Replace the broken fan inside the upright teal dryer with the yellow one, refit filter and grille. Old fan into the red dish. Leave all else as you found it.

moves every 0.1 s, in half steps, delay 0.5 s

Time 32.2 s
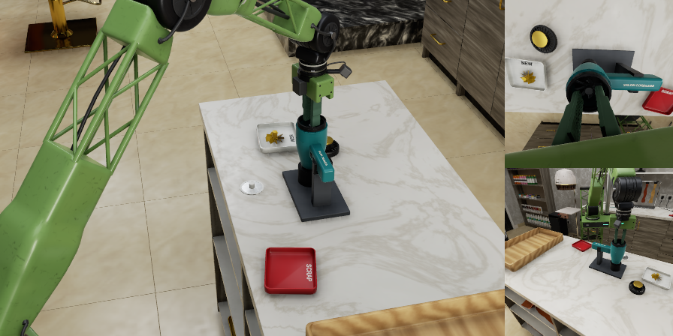C535 R530725610500600500547500412022e462607535

R500500500
hold
hold
hold
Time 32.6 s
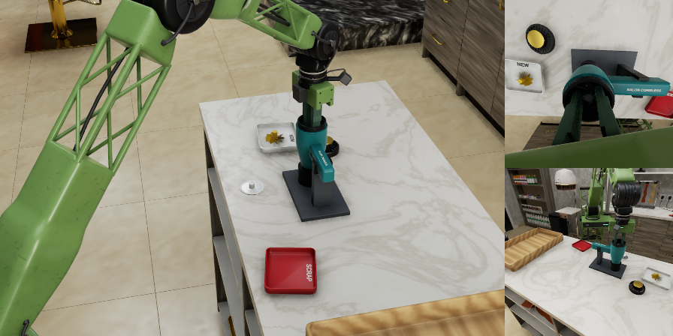C535 R530727610500600500547500412022e462607535

hold
hold
R500496500
R500494500
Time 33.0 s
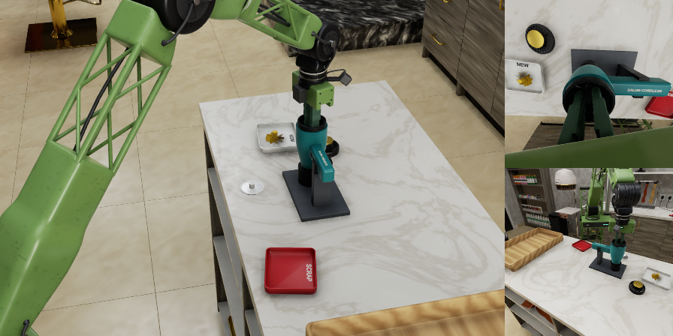C535 R530727610500600500547500412013e462607535

R500490500
R500492500
hold
hold
hold
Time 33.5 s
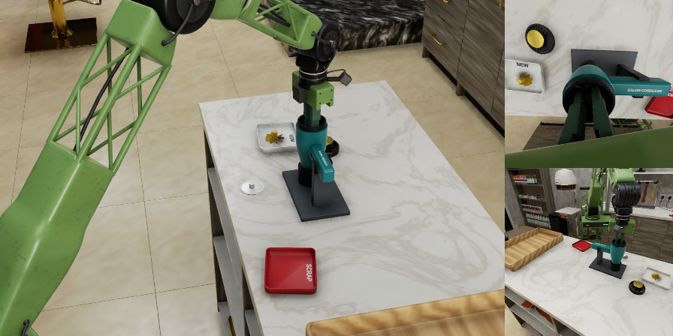C535 R530727610500600500547500412012e462607535

R500486500
R500468500
R498446498
R497436492
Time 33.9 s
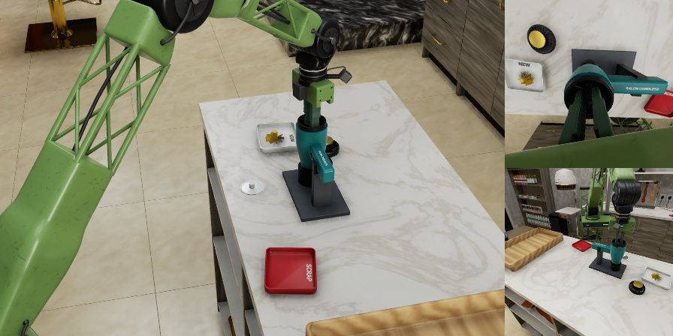C535 R530725610500600500547500412012e462606535

R494446466500502500500
R490464439500506500500
R484484413500510500500
R479500401498510500500
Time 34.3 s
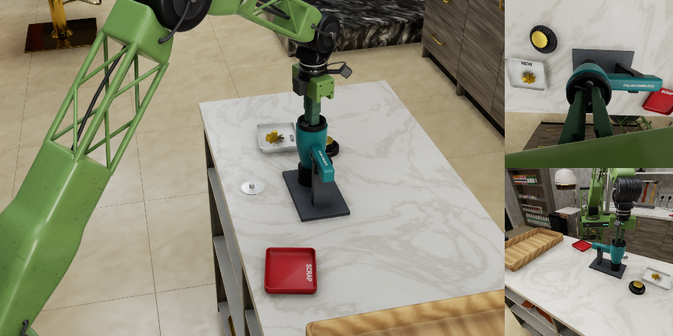C535 R530717610500600500547500412012e460604533

R479514393498510502500
R479520393498510502500
R479522393500510500500
R479524395500510500500
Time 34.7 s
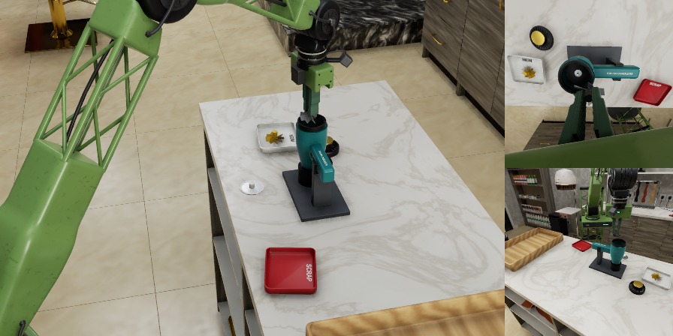C535 R528711598501600501543500410012e456596523

R479526395498510500500
R479530397498510500500
R479538399500510500500
R481546403500510500500
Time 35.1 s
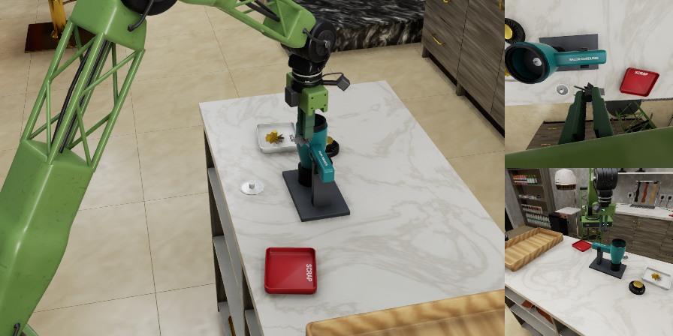C535 R523715575500600500537500407012e452587510

R484560409498508500500
R484572419498508500500
R487584433500506500500
R490592447500506500500
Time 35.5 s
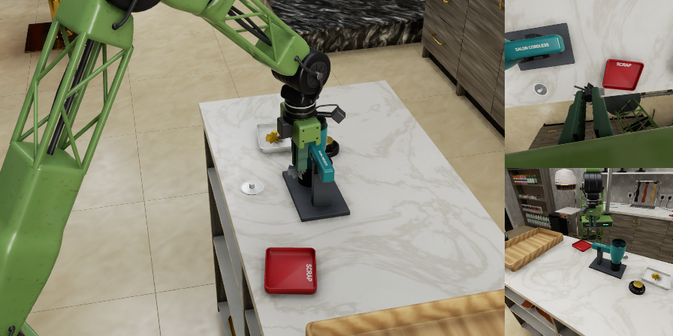C535 R519721553500600501530500404012e450582500

R494596464
R494590478
R497570490
R500544496
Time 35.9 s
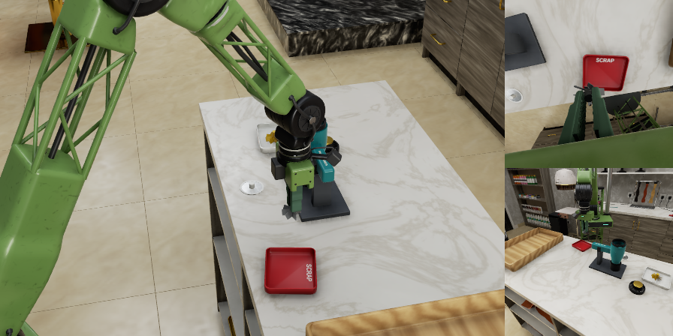C535 R515736536500600500524500403012e455583495

R500520498
hold
R500498500500502500500
hold
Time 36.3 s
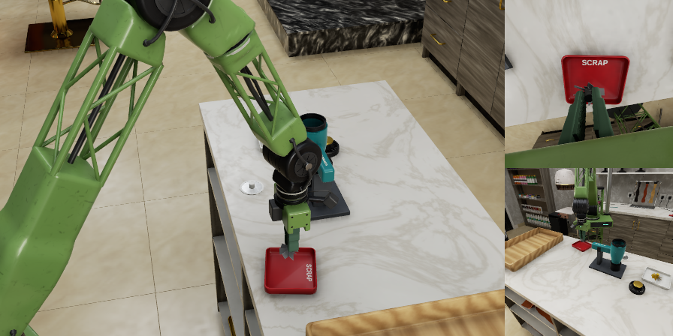C535 R514756530500600500522500403012e466591500

hold
R500512500
R500524500
R500528502
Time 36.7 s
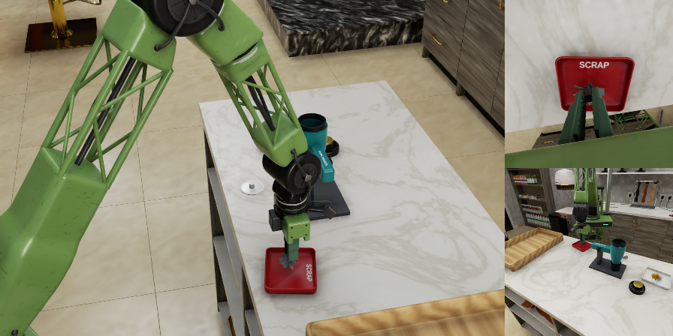C535 R514757530500600500522500402012e468592501

R498522500
R500514500
R502508500500500500512
R500504500
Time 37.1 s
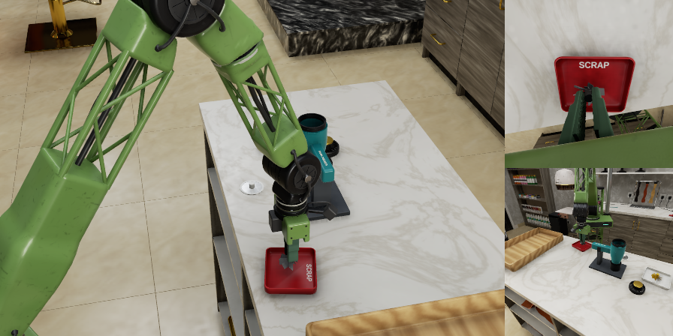C535 R514761530500600500522500402012e469594502

hold
hold
R500496500
R500486500
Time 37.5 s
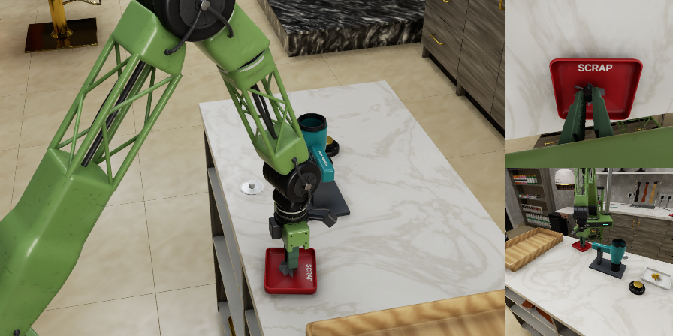C535 R514763530500600500522500402015e472596503

R498470502
R497450518504498496500
R495436538507496491500
R491440569513492485500
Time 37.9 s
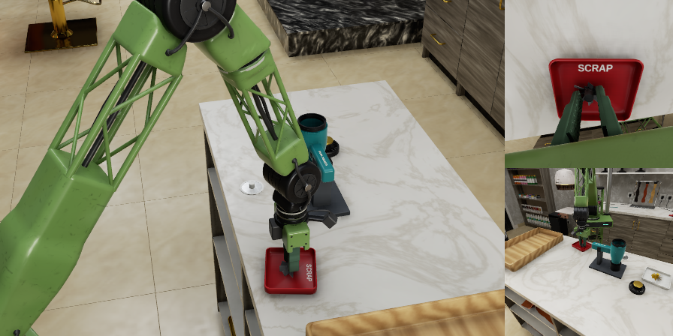C535 R514763530500600500522500402025e472596504

R486454593519490481500
R486468609520490477500
R486474613522490476500
R486480615520488477500
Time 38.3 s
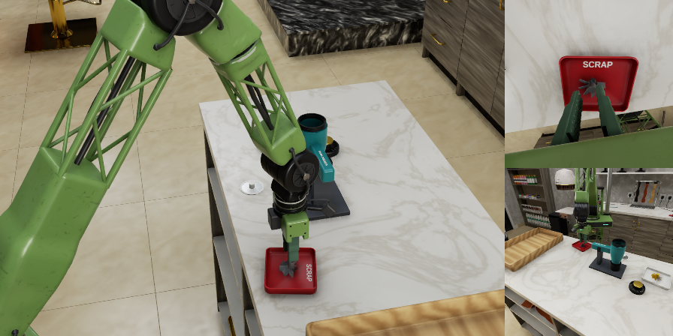C535 R514754534503600503523502403025e464590501

R486482613517488479500
R486482615515488483500
R490482613511488489500
R492484613506490494500
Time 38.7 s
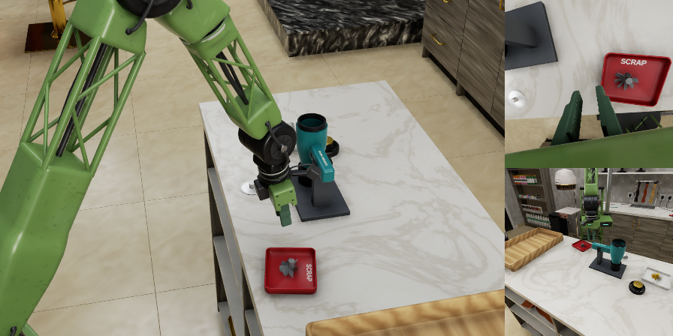C535 R511746556518597517531511406025e453586506

R492486613504490496500
R492486613504488498500
R494484611502488500500
R494484611500488500500
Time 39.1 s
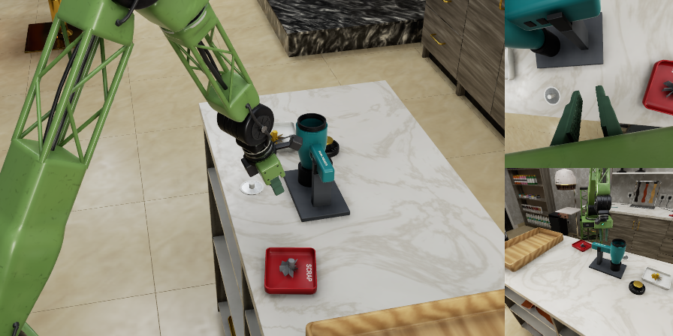C535 R508742580527592529541516410025e447587515

R496486611500488500500
R497486606496490502500
R499488604488490507500
R501488604481488509500
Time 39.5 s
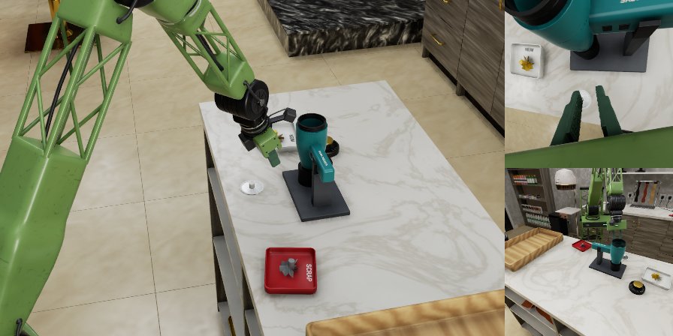C535 R507738603526591532548517414025e444591526

R505490602477488514500
R507496600473490516500
R509508596471490518500
R506534588473490516500
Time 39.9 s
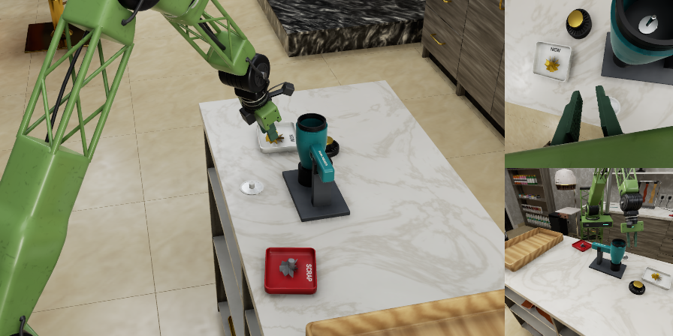C535 R506735626522593530555514417025e444598537

R505560576479490515500
R506580554485494511500
R504588530492498507500
R499568512496498502500
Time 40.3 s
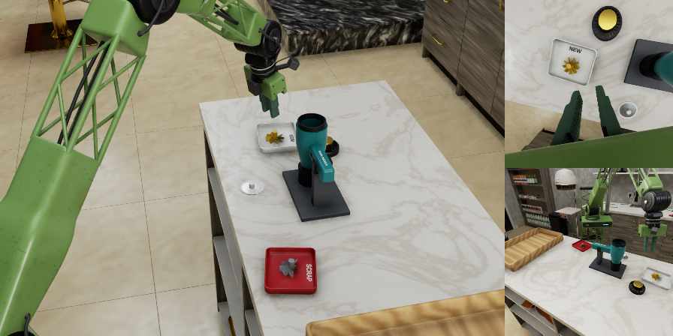C535 R507735650507599510561503421025e448615554

R500544504
R500520500
hold
R500498500
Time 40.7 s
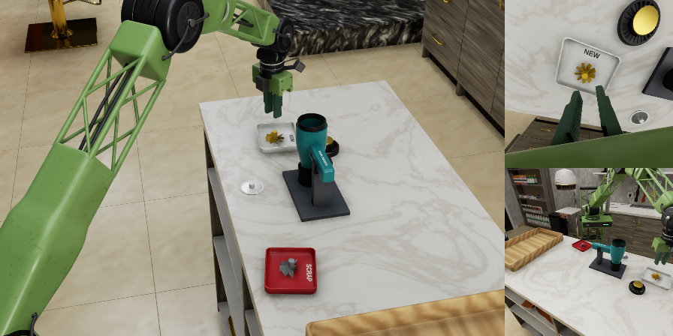C535 R508750660500600500564500423025e455635570

hold
R500502502
R502508504
R507516508
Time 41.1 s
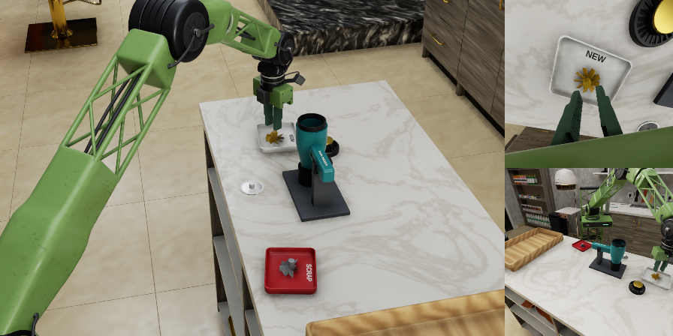C535 R508756660500600499564500423025e456639572

R507526508
R502532504
R500528502
R500520502
R500510500
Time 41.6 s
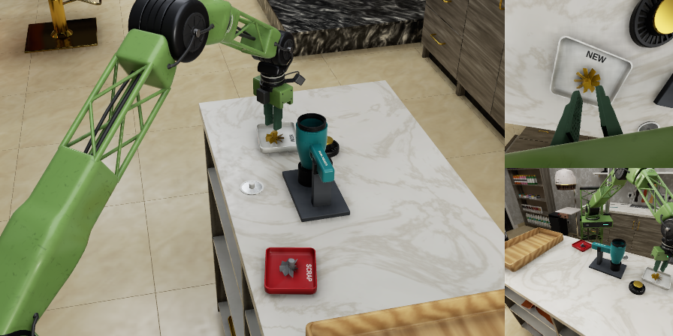C535 R508757661500600500564500423025e456641573

R500506500
hold
R500502500500500500476
hold
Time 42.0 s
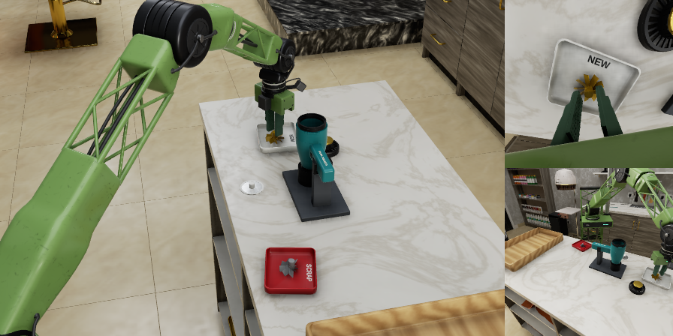C535 R509762662500600500564500423025e457644575

hold
hold
hold
hold
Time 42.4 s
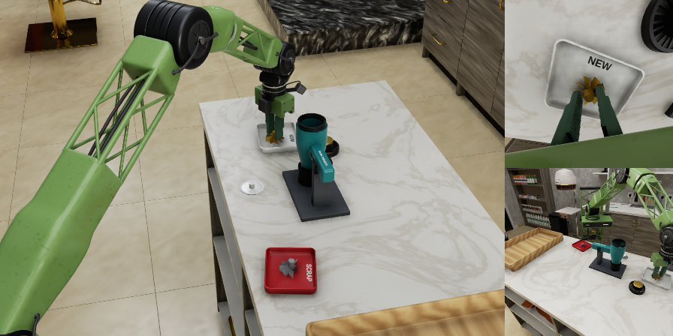C535 R509764662500600500564500423024e457644575

R500498500
R500494500
R500486500
R500466500
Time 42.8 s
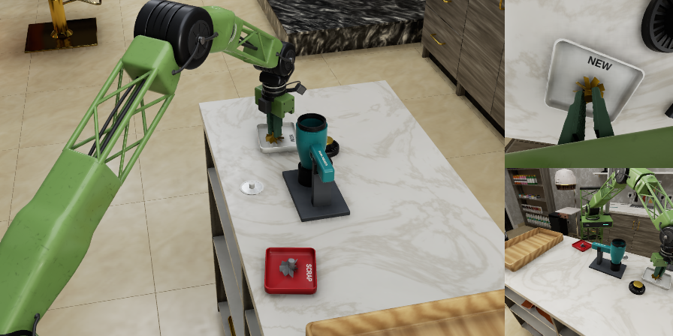C535 R509764662500600500564500423012e457644575

R500440498
R502414494500502500500
R505398488
R511390479500502500500
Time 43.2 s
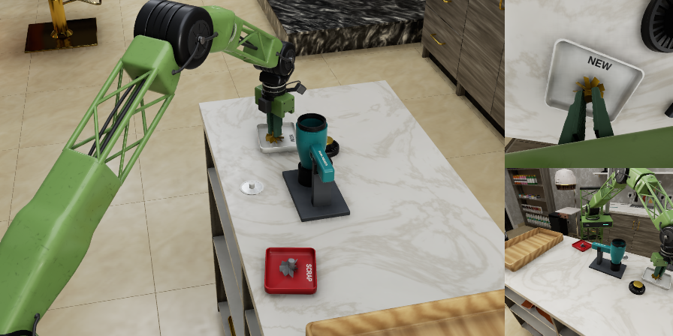C535 R509763662500600500564500423012e457644574

R512392469500504500500
R517400457500506500500
R524408444500506500500
R529422428500508500500
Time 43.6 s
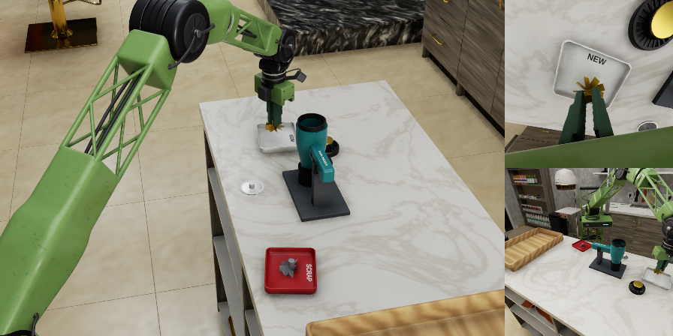C535 R509746660500600500564500423012e455635570

R532434418500508500500
R538448409498510500500
R539460403498510502500
R541470401500512502500
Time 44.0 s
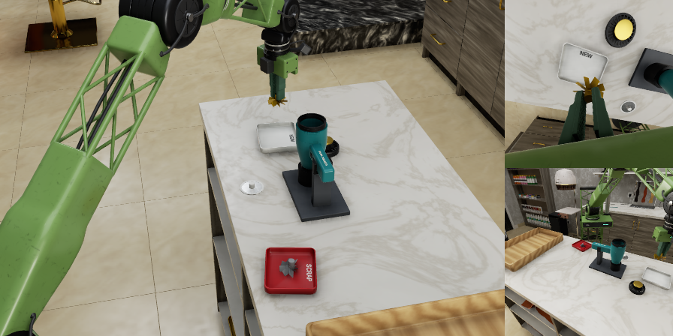C535 R513724652500600500561500421012e454623559

R541474401500512500500
R538490407498510500500
R533508420498508500500
R522526446500506500500
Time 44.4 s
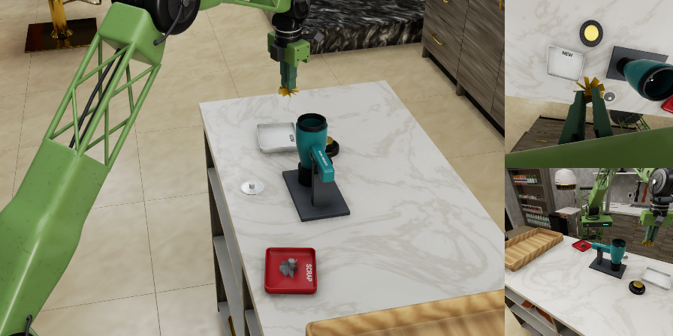C535 R520713635500600500556500417012e455611545

R510534475
R504526494
R500514498
hold
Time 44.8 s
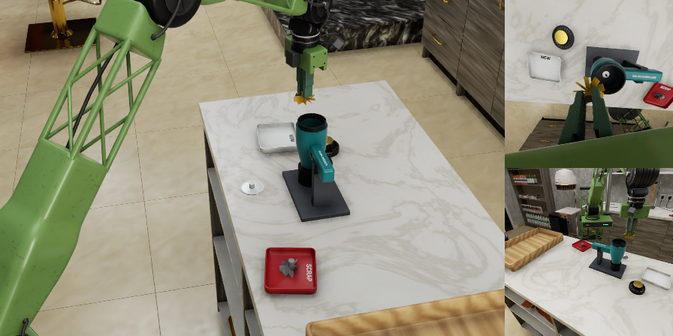C535 R528710615500600500549500413012e458603533

R500502500
hold
hold
R500506500
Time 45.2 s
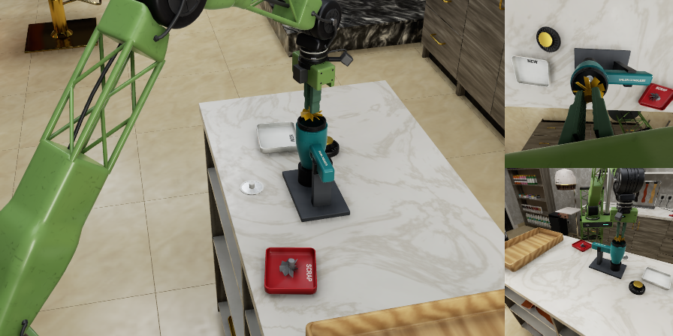C535 R530715610500600500548500412012e459603532

R500516500
R500530500
R500536500
R500532502
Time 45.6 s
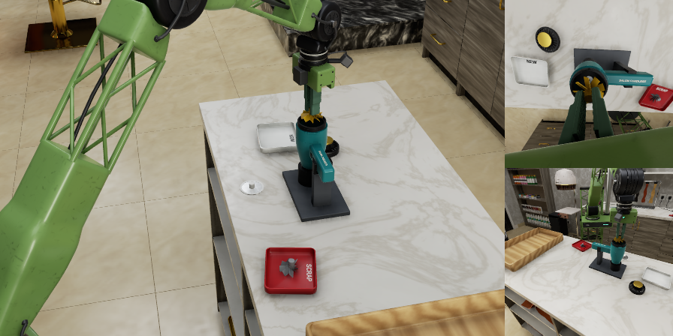C535 R530716610500600500548500412012e459603532

R500524500
R500518500
R502516500
R500510500
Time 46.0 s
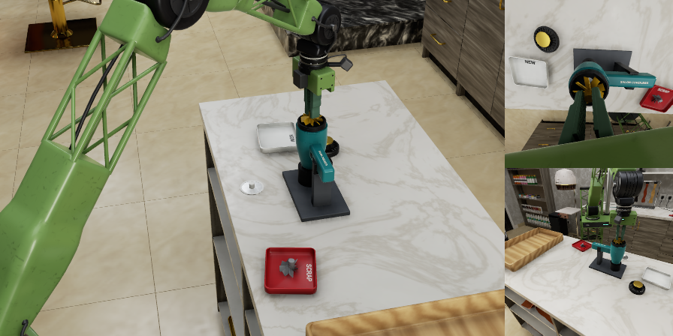C535 R530720610500600500548500412012e461605533

hold
hold
hold
R500508500
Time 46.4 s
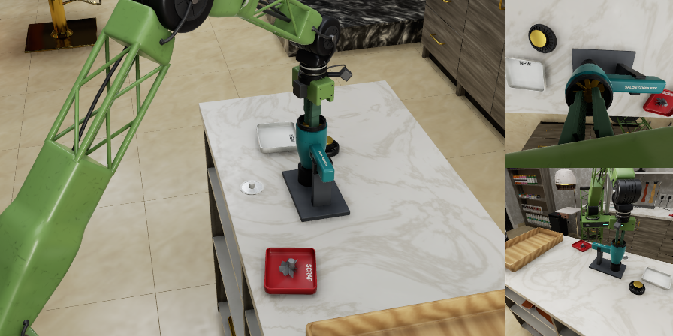C535 R530725610500600500548500412012e462607535

R500514500
R500518500
R500518500
R500522500
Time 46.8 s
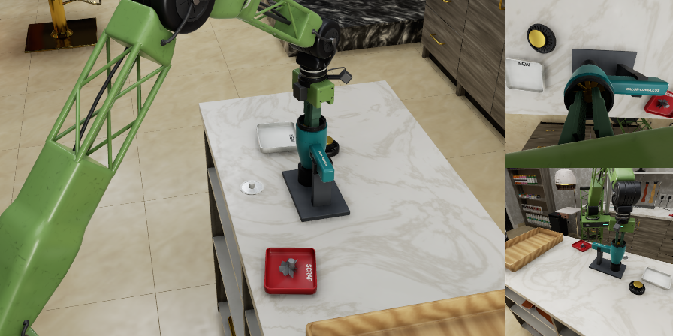C535 R530726610500600500548500412012e462607535

R500524500
hold
hold
R500512500
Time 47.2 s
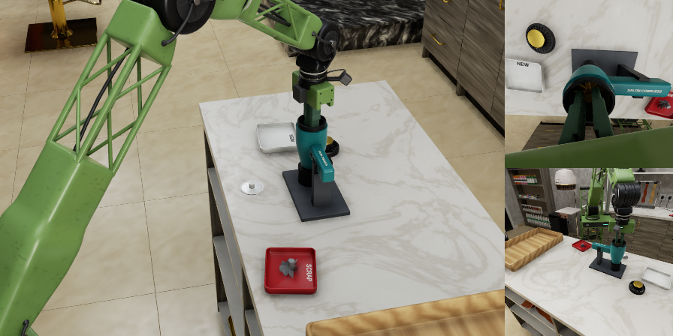C535 R530727610500600501548501412012e462607535

R500502500
R500498500
R500496500
hold
hold
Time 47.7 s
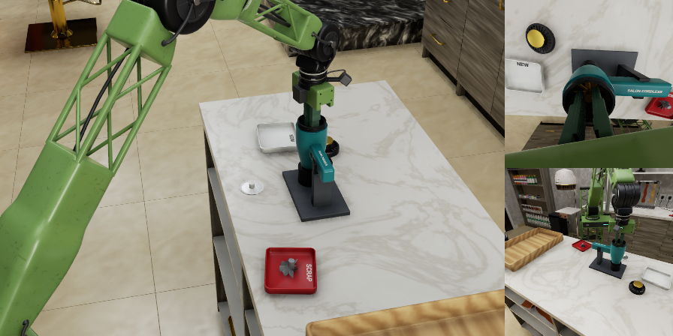C535 R530727610500600500548500412012e462607535

R500496500500500500510
R500496500500500500509
R500484500
R500470500
R496448500500500498500
R486434501502500496500
R462444499507496489500
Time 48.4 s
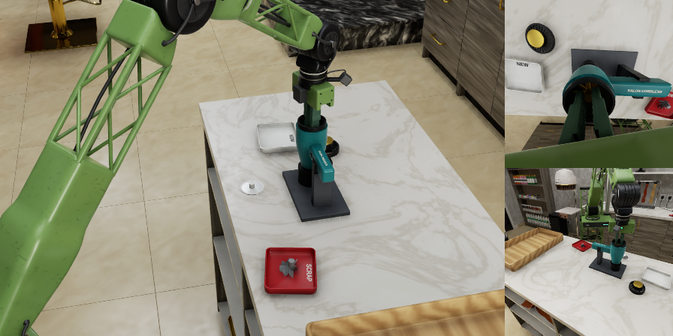C535 R530727610500600500548500412021e462607535

R438470496513492481500
R416496496516492475500
R408516498516490473500
R410538496516490475500
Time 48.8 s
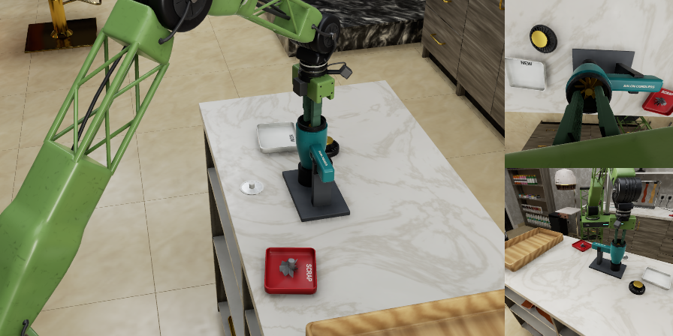C535 R529719610501600500547500412021e458603532

R420556498514492477500
R438572498511494481500
R454582499507494485500
R470582498505496492500
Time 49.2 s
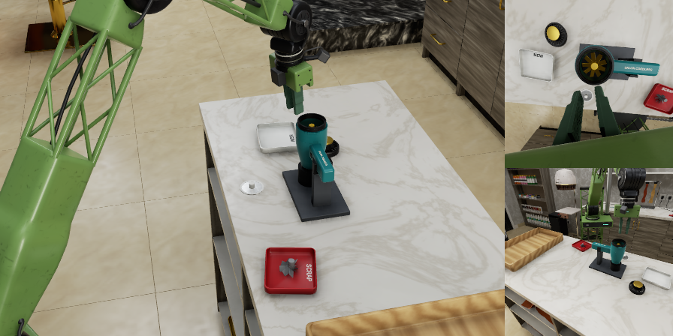C535 R515714609515598510552501414021e442590525

R482576499504498496500
R490570499502500496500
R492568499
R492564501502500498500
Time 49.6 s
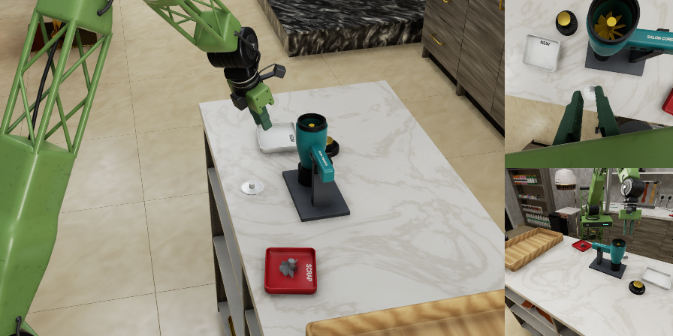C535 R500727609530593521557500418021e435588527

R496562500
R498556500
R500546500
R500530500
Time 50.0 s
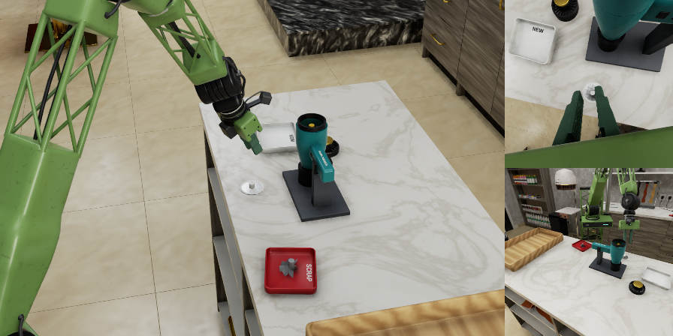C535 R496744609533591523558500419021e437594535

R498514498
hold
R500500500
hold
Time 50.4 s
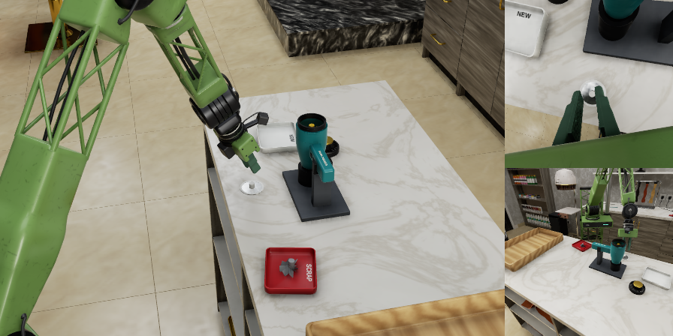C535 R495756609534591524558500419021e441600542

hold
R500514500
R502528500
R502534500
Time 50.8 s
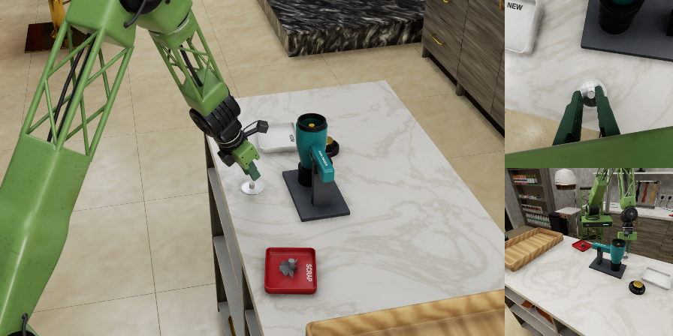C535 R495758608534591524558500419021e442601543

R500526500
R500518500
R500512500
hold
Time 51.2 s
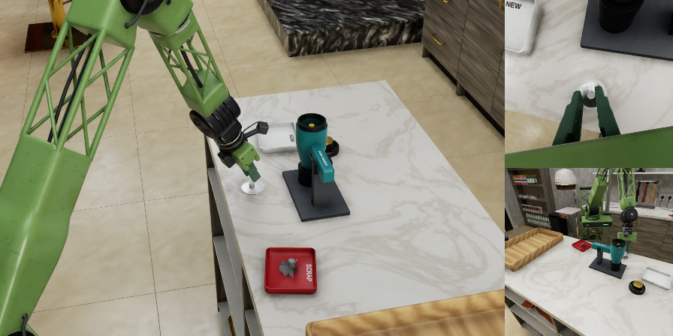C535 R495761609534591524558500419021e443603544

hold
hold
R500500500500500500487
hold
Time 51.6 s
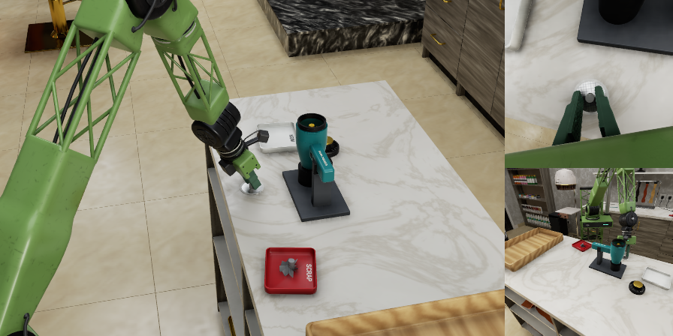C535 R495766608534591524558500418021e445606547

hold
hold
hold
R500500500500500500495
R500498500500500500504
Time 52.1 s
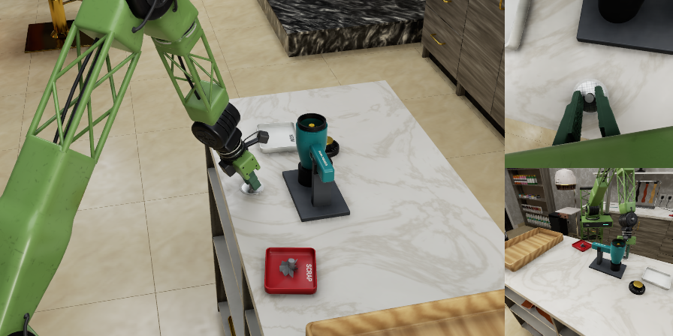C535 R495766608534591524558500419014e445606547

R500492500
R500478500
R500460500
R500446500
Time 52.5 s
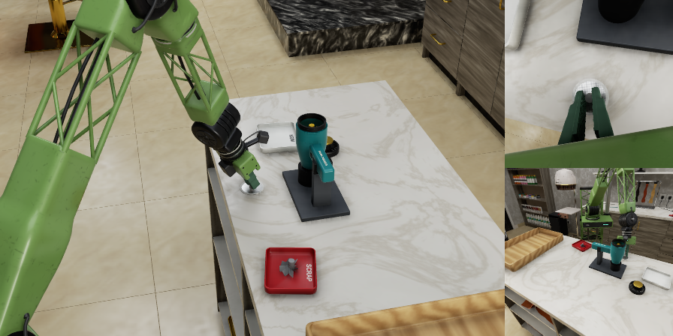C535 R495766608534591524558500419012e445606547

R502440500
R504436500
R504436500
R506426502
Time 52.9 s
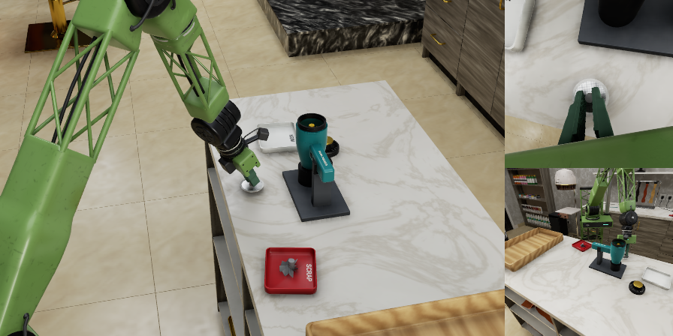C535 R495760608534591524558500419012e443603544

R512412501
R520400501500502500500
R530394502500504500500
R542400503500504500500
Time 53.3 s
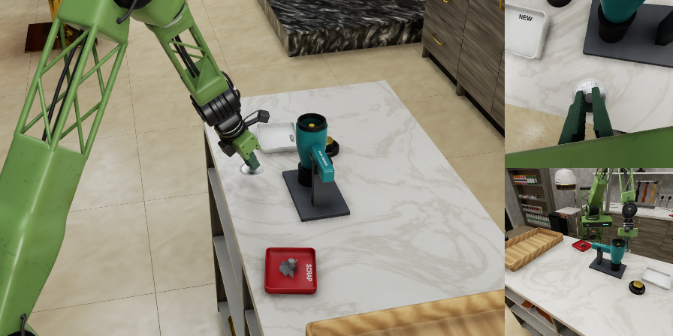C535 R496746608534591524558500418012e439596537

R562410504500506500500
R581426506500508500500
R597448507500510500500
R603472507500510498500
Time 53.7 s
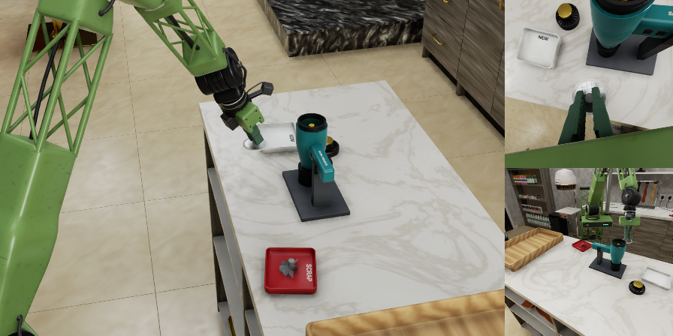C535 R501724609534591523556500417012e434587526

R597496507500510498500
R577516507500508498500
R546534503
R518538501
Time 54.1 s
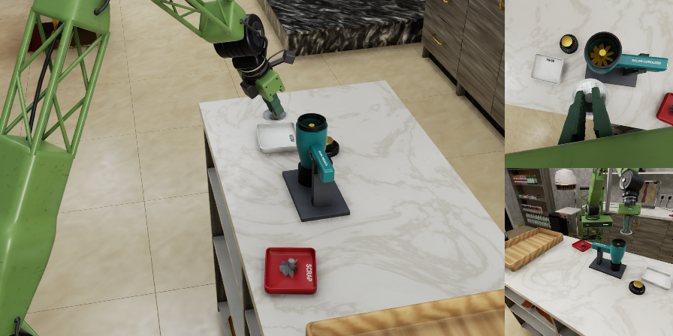C535 R516711610535591522552500415012e437586521

R504524502
R500512500500502500500
hold
R500502500500500500500
